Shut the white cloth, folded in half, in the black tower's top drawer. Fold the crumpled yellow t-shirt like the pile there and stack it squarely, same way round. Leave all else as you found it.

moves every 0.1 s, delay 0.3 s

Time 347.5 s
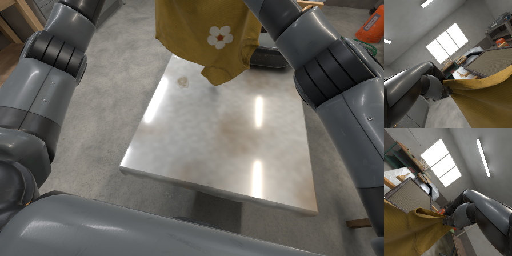C557 R548535412546582533532450581000t516542624i524553625m506551626r487548621e558547304 L468546445518587547468550419000t516453622i524444626m506455624r487453621e435555325 E512557

hold
hold
hold
hold
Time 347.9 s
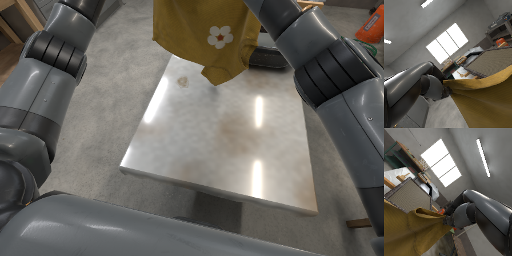C557 R548535412546582533532450581000t516542624i524553625m506551626r487548621e558547304 L468546445518587547468550419000t516453622i524444626m506455624r487453621e435555325 E512557

hold
hold
hold
hold
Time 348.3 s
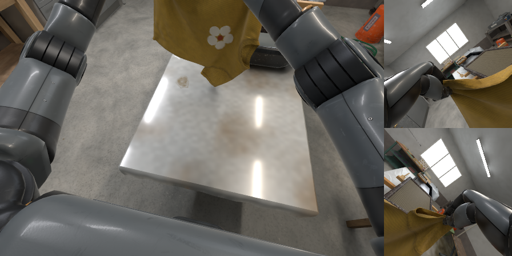C557 R548535412546582533532450581000t516542624i524553625m506551626r487548621e558547304 L468546445518587547468550419000t516453622i524444626m506455624r487453621e435555325 E512557

hold
hold
R499502496 L499503496
R498506492500499499500 L497506492
R497509488 L495510489
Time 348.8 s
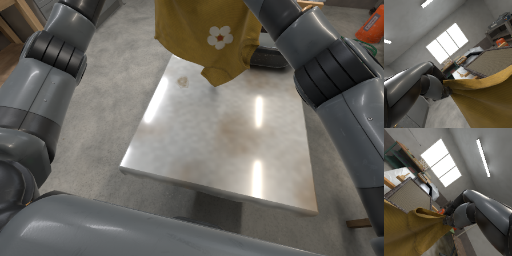C557 R548535412546582533532450581000t516542624i524553625m506551626r487548621e558547304 L468546445518587547468550419000t516453622i524444626m506455624r487453621e435555325 E512557

R495512486501499499500 L495512486
R494515483501498499500 L494515483
R493517481500498499500 L492516481
R493517480500498499500 L492517480
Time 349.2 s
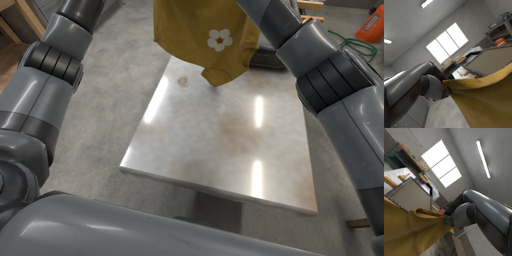C557 R546539407546582535530449581000t516542624i524553625m506551626r487548621e562553304 L466550440518587547468550419000t516453622i524444626m506455624r487453621e429561322 E512557

R493517480501498499500 L492517480
R493518480501498499500e512519494 L492518480
R493518480500498499500 L493518481
R494518481500498499500 L493518481
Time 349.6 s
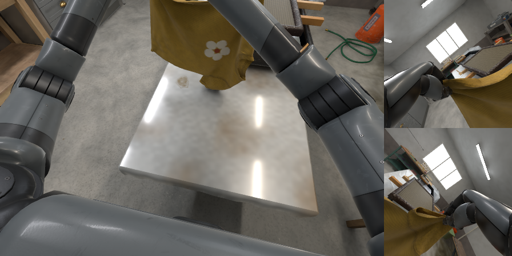C557 R543546399546580538526447581000t516542624i524553625m506551626r487548621e567564301 L463557432517586547468550420000t516453622i524444626m506455624r487453621e421571316 E512557

R493518481500498499500 L492518481
R493518481500499499500 L492518481499500499500
R493518481500499499500 L493518481
R493519481500499499500 L493518481
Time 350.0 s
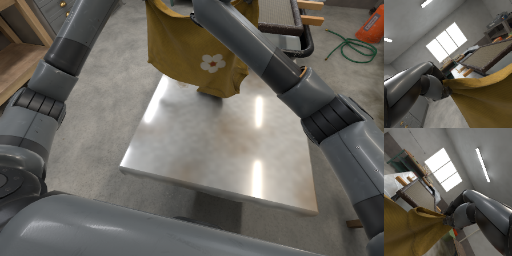C557 R540554390546579540522446581000t516542624i524553625m506551626r487548621e572572298 L459565424517586547468550420000t516453622i524444626m506455624r487453621e414579309 E512557

R493519482 L493518482
R493518482 L493518482
R493518482 L493519481
R493519482e504511493 L492519481500499500500
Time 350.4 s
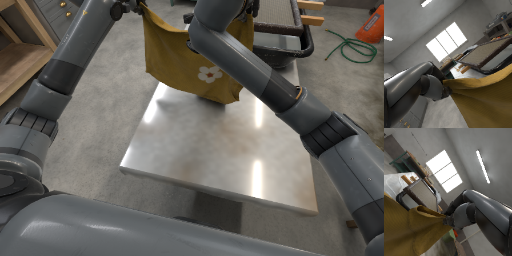C557 R537562382546579541520445581000t516542624i524553625m506551626r487548621e574579294 L456573415518586547469550419000t516453622i524444626m506455624r487453621e409585300 E512557

R493519482 L493519482
R493518482 L493519482
R493519482 L493519482
R493519482499500499500 L493519482499499500500
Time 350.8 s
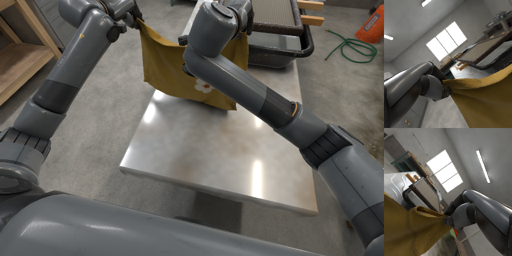C557 R534571374546579541520445581000t516542624i524553625m506551626r487548621e575585291 L453581407518586547470550419000t516453622i524444626m506455624r487453621e405591291 E512557

R493519482 L493519482
R494519482 L494519482
R494519482500501500500 L493519482
R493519483 L493519482
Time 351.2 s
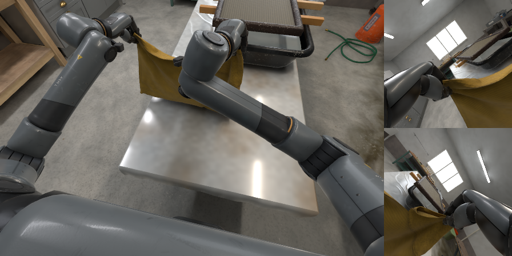C557 R531579366547578541520446582000t516542624i524553625m506551626r487548621e576591287 L450590399517587547470550418000t516453622i524444626m506455624r487453621e402595282 E512557

R493520483 L493520482500499500500
R493519483500500499500e502507492 L493520482
R493519483 L493520482
R494520483 L494519483
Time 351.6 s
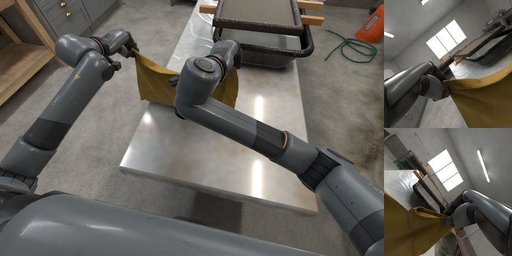C557 R528587359547578541520445581000t516542624i524553625m506551626r487548621e576596282 L447598391517587547471550418000t516453622i524444626m506455624r487453621e400599271 E512557

R494520482e496515486 L494520483
R493520483499500500500e492519482 L493520483500499500500
R493520483e490520480 L493520482
R494520483499501499500e491518479 L494520482
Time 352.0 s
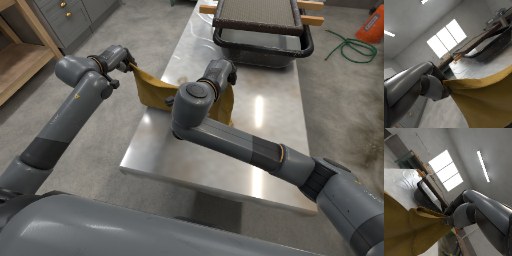C557 R525596351547578541520445581000t516542624i524553625m506551626r487548621e576600277 L444607384517587547471550418000t516453622i524444626m506455624r487453621e399602261 E512557

R494520483e493514482 L494520483
R493521484e494513481 L493521484500499500500
R494521484e494514479 L494521484
R494518485e496511483 L495518485
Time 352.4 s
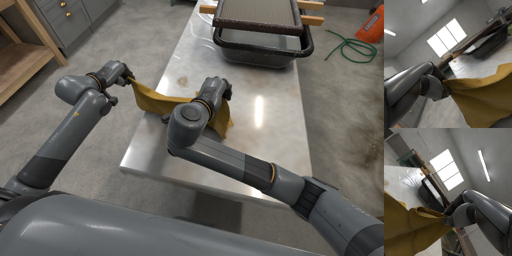C557 R522605344548578540520446582000t516542624i524553625m506551626r487548621e572608269 L441616376516587547472550418000t516453622i524444626m506455624r487453621e400604251 E512557

R495516487e499507489 L495516486
R497512491500500499500e500504493 L496513490
R498509493 L497510493
R499505496
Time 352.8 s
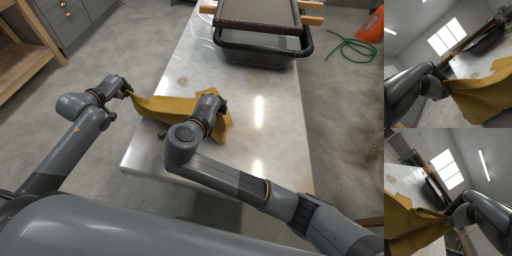C557 R519613337548578540520446582000t516542624i524553625m506551626r487548621e570613262 L439624370516587548472550418000t516453622i524444626m506455624r487453621e401604242 E512557

hold
R500500500
L500500500
hold
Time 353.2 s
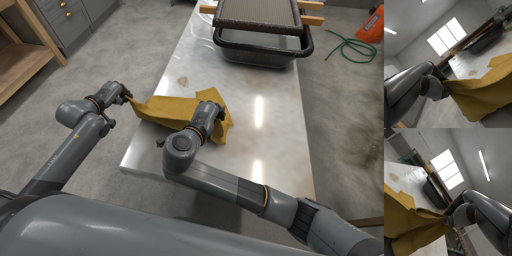C557 R519616335548578540519446582000t516542624i524553625m506551626r487548621e570614260 L438627368516587547472550418000t516453622i524444626m506455624r487453621e401604240 E512557

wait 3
R499502499500499500500 L500502498499499500500
R499504497 L499505496
R499506495500498500500 L498507493500499500500
R498507494500498499500e501505490 L498509492500499500500
R497508493501498499500e499506486 L498511490499498500500
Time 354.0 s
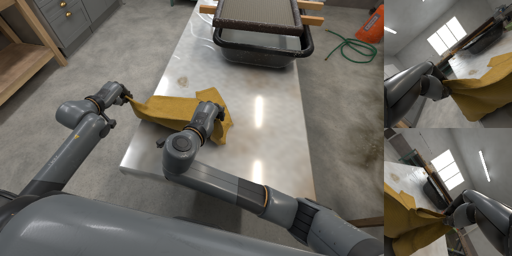C557 R518616335548578541518446582000t516542624i524553625m506551626r487548621e571614260 L438628367515587547473549417000t516453622i524444626m506455624r487453621e402604239 E512557

R497509492501497499500e501505486 L497513489498498500500
R497511492500496499500e504504489 L497514489499498501500
R498511492500497499500 L497515489499498501500
R498510492501497500500 L497514489498498500500
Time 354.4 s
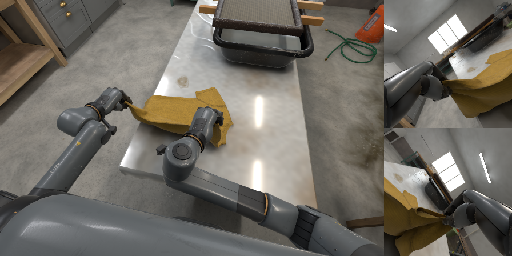C557 R517620332547577543515445582000t516542624i524553625m506551626r487548621e571616255 L436633363514588546475548416000t516453622i524444626m506455624r487453621e404605234 E512557

R497510492501497500500 L496514489498498500500
R497511492500497499500 L497513489499498500500
R497511492500497499500 L497513489499498501500
R497510493500497499500 L497514489499498501500
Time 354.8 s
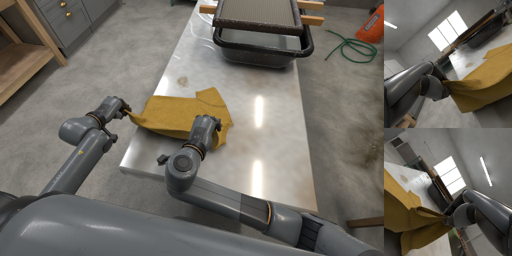C557 R516624329546576546510444582000t516542624i524553625m506551626r487548621e573617251 L435639358512589545478546414000t516453622i524444626m506455624r487453621e407606229 E512557

R497510492500497499500 L496514489499498500500
R497510492501497499500 L496514489498498500500
R497511492501496499500 L497513489498498500500
R497511492500496499500 L497514489499498500500
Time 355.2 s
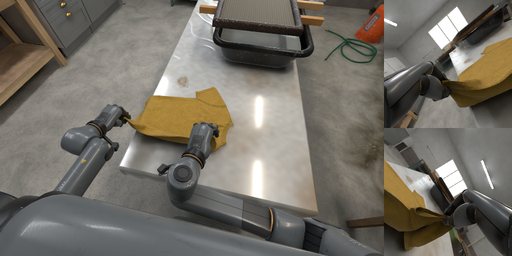C557 R514629325545575548505444583000t516542624i524553625m506551626r487548621e575617249 L433645353510589544480545413000t516453622i524444626m506455624r487453621e411607224 E512557

R498510492500497500500 L497513489499498501500
R498509493500497500500 L497512490499498501500
R498508494500498499500 L497511491499498500500
R498506496500499499500 L498509493499499500500
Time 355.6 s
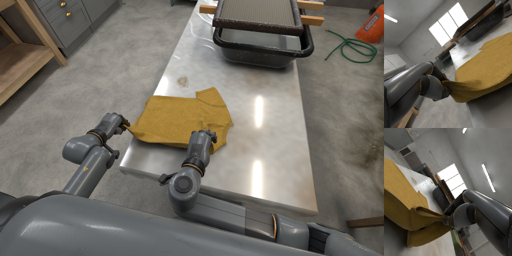C557 R513634322543574551501443582000t516542624i524553625m506551626r487548621e577617247 L432651348509590542482543411000t516453622i524444626m506455624r487453621e414607219 E512557

R498505497500499500500 L499506496
R499503498500499500500 L499503498
L500501499
hold
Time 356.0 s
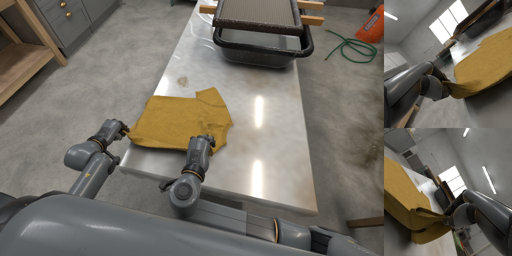C557 R512636320542574552498443582000t516542624i524553625m506551626r487548621e578617246 L431655345508591541484542411000t516453622i524444626m506455624r487453621e416607217 E512557

hold
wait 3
R501498504498500500500e500498505 L500499501498499500500
R502496508496501501500 L500498503496499501500
R502494513494502501500 L500497505494500501500
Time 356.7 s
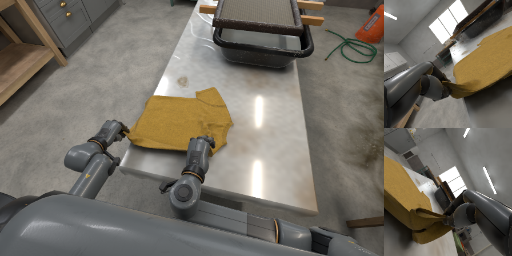C557 R512637320542574553498443582000t516542624i524553625m506551626r487548621e578617245 L431655345508591541484542411000t516453622i524444626m506455624r487453621e416607217 E512557

R502494516492503501500 L499497506492501501500
R503493520491503501500 L499497507490500502500
R503494522490504501500 L499497508489500503500
R504496522489504502500 L500498508489500502500
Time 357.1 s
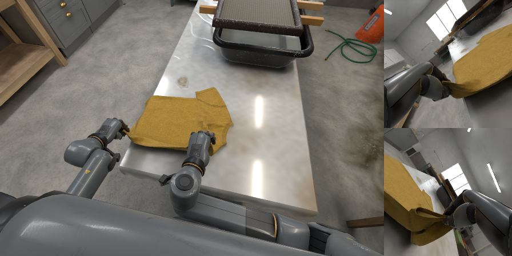C557 R513635325542579545501450587000t516542624i524553625m506551626r487548621e576617248 L430654346506594533484534407000t516453622i524444626m506455624r487453621e413607221 E512557

R504497523488504502500 L500498508489500502500
R503499524488503502500 L501499508489500502500
R503501524488502502500e487495518 L501500509489500502500
R504503523488502503500e488494518 L501501509489501502500
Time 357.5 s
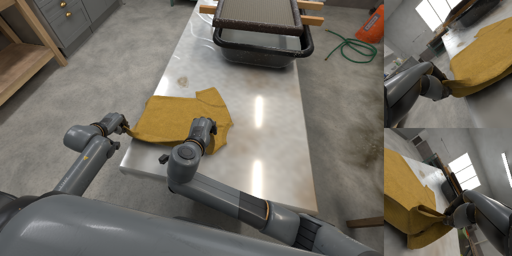C557 R515633333543585531506464593000t516542624i524553625m506551626r487548621e571617252 L430654349504598519483520403000t516453622i524444626m506455624r487453621e409607228 E512557

R504505523488503503500e487494517 L501501509488501502500
R503507523488503503500 L501501508488500502500
R503507523488502503500 L501500508489500502500
R503508522489502503500 L501501507489500503500
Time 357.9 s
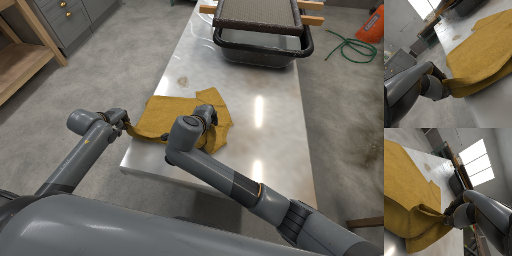C557 R516635344540591510512484598000t516542624i524553625m506552626r487548621e563614261 L430654352500600500482500402000t516453622i524444626m506455624r487453621e404607242 E512557

R503509520489502503500 L501501507489500503500
R503510519488501503500 L501501506491500502500
R502512518489501502500e493485521 L501502506492501501500
R502513517489501502500e498482523 L501503505492501501500
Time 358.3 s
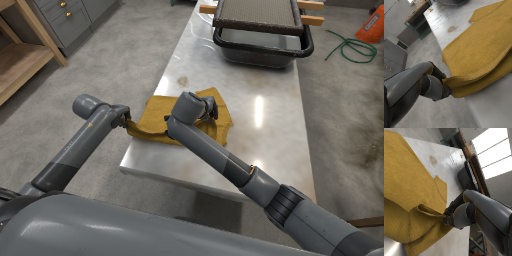C557 R517639353537593491516503599000t516542624i524553625m506552626r487548621e557610269 L431655355497599483483483403000t516453622i524444626m506455624r487453621e403606254 E512557

R502515516489500502500e499481523 L501503505492500501500
R502517515489500503500e497480522 L502503505492500502500
R502518515489500503500e494479521 L501503505493500502500
R501517513490500502500e491478519 L500503505494500501500
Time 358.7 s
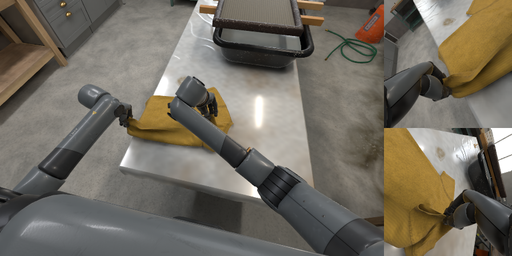C557 R518645360534590474517521596000t516542624i524553625m506552627r487548621e555602278 L431656357495596471483471406000t516453622i524444626m506455624r487453621e404606262 E512557

R501516510492500502500e491480516 L501503503494500501500
R501513507494500502500e492484512 L501502502495500501500
R501509505496501502500e492488508 L500501501497500501500
R500504503e495494504
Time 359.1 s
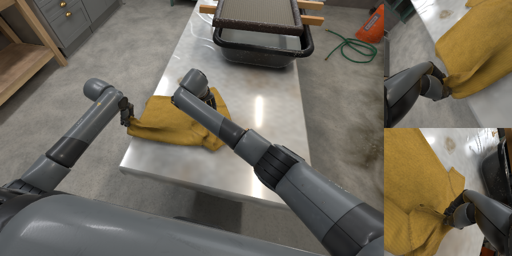C557 R519653365532586460516537592000t516542624i524553625m506552627r487548621e551593287 L431657358494592461484461409000t516453622i524444626m506455624r487453621e406605269 E512557

R500501501500500500500 L500500500499500500500
hold
hold
hold
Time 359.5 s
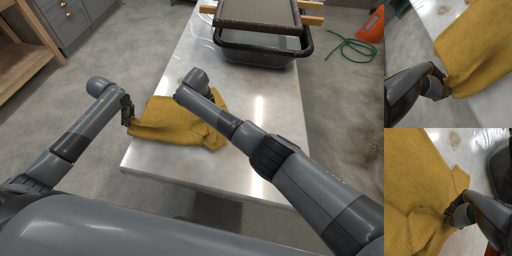C557 R519655366530585456516541590000t516542624i524553625m506552627r487548621e548590289 L431658359493591458484458411000t516453622i524444626m506455624r487453621e406605271 E512557

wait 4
R501508503496501503500
R501515506493501505500e480479510
R501510505495501503500e484482508
R501502503
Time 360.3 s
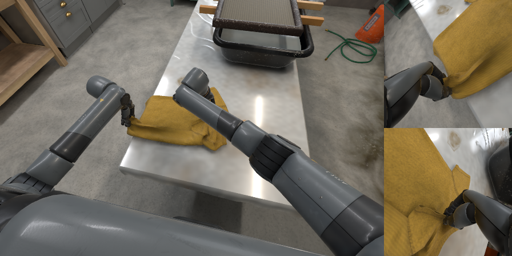C557 R519656367530585456516541590000t516542624i524553625m506552627r487548621e546588290 L431658359493591458484458411000t516453622i524444626m506455624r487453621e406605272 E512557

hold
hold
Ri498477488
Rt505528486i499485492m500492494r500505501
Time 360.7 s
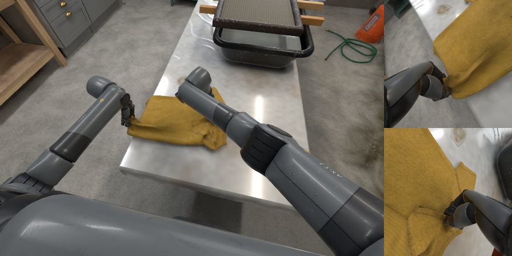C557 R520659368526583450516547587000t516542624i524553625m506552627r487548621e542584292 L431658359493591458484458411000t516453622i524444626m506455624r487453621e406605271 E512557

Rt502502496i500504498m500509499r499515501
Rt501481500i502517500m500521500r498526502
Rt501476500i502518500m500516499r498520500
Rt501474501i502519500m500515499r499511499
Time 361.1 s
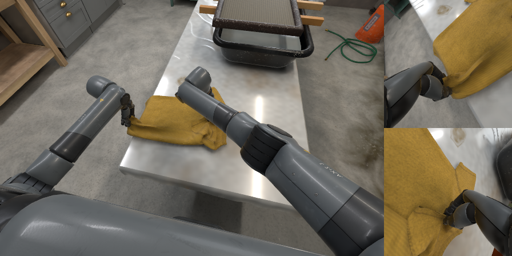C557 R520659368526583450516547587000t516543624i524554625m506553626r487550621e542584292 L431658359493591458484458411000t516453622i524444626m506455624r487453621e406605271 E512557

Rt500488500i501508499m500506498r500504499
Rt500497500i500502500m500503499
Rt500502500r500501500
hold
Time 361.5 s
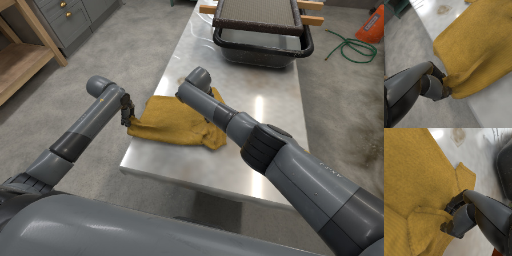C557 R520659368526583450516547587036t517520623i526573625m506572625r485572621e542584292 L431658359493591458484458411000t516453622i524444626m506455624r487453621e406605272 E512557

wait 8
R500497504501500501500
R500493510502501502500
R501489514503501502500e498487507
R501486516503501503500e503486507
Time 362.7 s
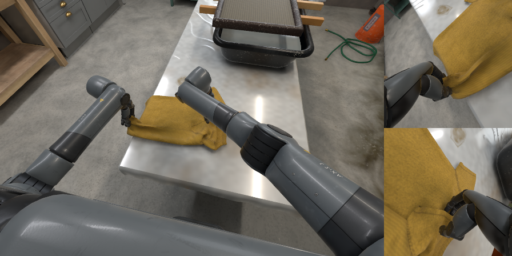C557 R520659368526583451516547587037t517520623i526573625m506574624r485573621e542583292 L431658359493591458484458411000t516453622i524444626m506455624r487453621e406605271 E512557

R503483515504502504500e514492507
R503481511505502504500e527500505
R504479503507501504500e543512500
R505477495509500504500e550520492
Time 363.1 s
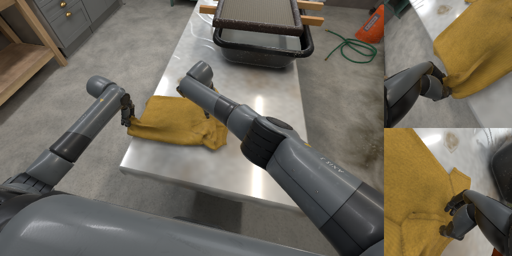C557 R520654374522586454515544589037t517520623i526573625m506574624r485573621e544578295 L431658359493591458484458411000t516453622i524444626m506455624r487453621e406605271 E512557

R508475488511500505500e550524485
R510474484511499505500e545524480
R511477480511499505500e540521478
R511480478510499504500
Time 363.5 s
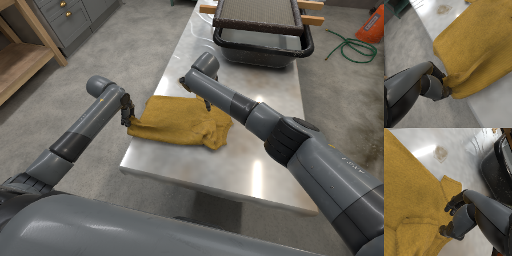C557 R521646375517591462514536592037t517520623i526573625m506574624r485573621e558583294 L431658359493591458484458411000t516453622i524444626m506455624r487453621e406605271 E512557

R509487478509499504500
R506493478508498504500
R504497478506498503500
R503499477505498502500
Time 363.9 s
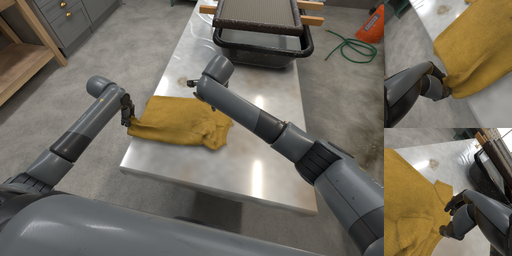C557 R525636367509598481510518598037t517520623i526573625m506574624r485573621e580594282 L431658359493591458484458411000t516453622i524444626m506455624r487453621e406605272 E512557

R503500476504498502500
R502501475504498502500
R501501473504498502500
R500500472503498502500e516506479
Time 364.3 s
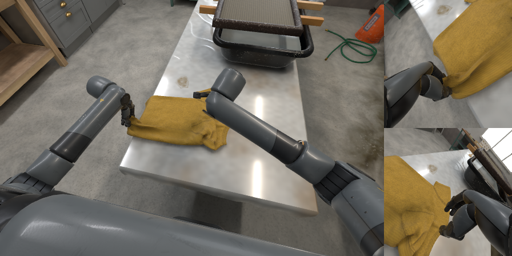C557 R526635357505599491506509599037t517520623i526573625m506574624r485573621e588599272 L431658359493591458484458411000t516453622i524444626m506455624r487453621e406605271 E512557

R500500474503498502500
R499500478503498502500
R499500482502498501500
R499500486501499501500
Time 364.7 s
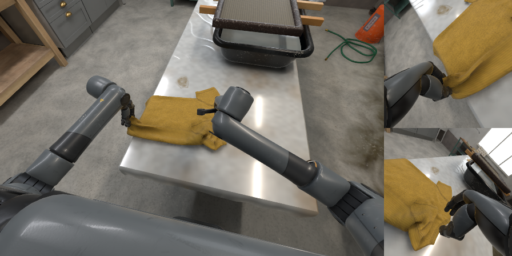C557 R527634346502600497503503600037t517520623i526573625m506574624r485573621e594602263 L431658359493591458484458411000t516453622i524444626m506455624r487453621e406605272 E512557

hold
R500500498
hold
hold
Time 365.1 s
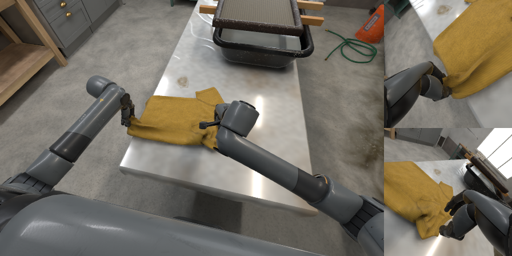C557 R526634339499600500501500600037t517520623i526573625m506574624r485573621e596604258 L431658359493591458484458411000t516453622i524444626m506455624r487453621e406605272 E512557

R500503500t500502500i500497500m500498500r500497500
R499506500t500508500i499491500m500492500r501491500
R498509499t500511500i499488500m500489500r501488500
R498511499t500510500i499494499m500489500r500495500
R498513499500501500500t500503500i499494499m500495500r500495500
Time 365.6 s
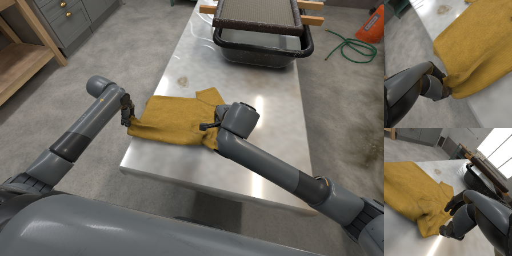C557 R526635338500600500501500600035t517521623i526572625m506573624r485572621e596604258 L431658359493591458484458411000t516453622i524444626m506455624r487453621e406605272 E512557

R498514499t500502500i500497500m500497500r500497500
R497515499500501500500t500499500i500501500m500501500
R497515499500501500500t500509498i500497499m500497499
R497515499t500501500i500499500m500499500
